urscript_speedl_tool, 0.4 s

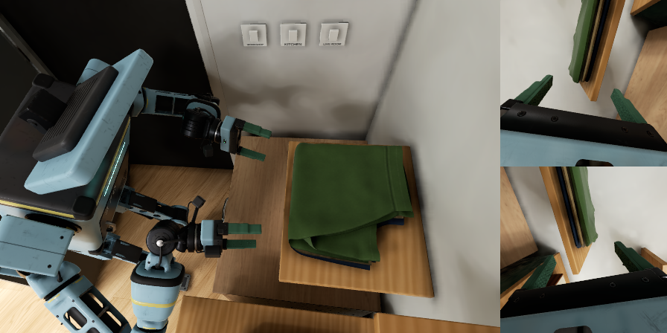R -66 709 228, 98 19 2, 19 -98 -2, 110. L -36 709 488, 93 19 -31, -19 98 3, 110. Base. Camera 1817, -9 86 51, 99 10 0

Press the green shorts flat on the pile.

speedl(in_tool([0.000, 0.000, 0.000, 0.00, 0.00, 0.00]), a=5) # right
rq_move(0) # right
speedl(in_tool([0.000, 0.000, 0.000, 0.00, 0.00, 0.00]), a=5) # left
rq_move(0) # left
set_base([-0.175, 0.000, 0.004])
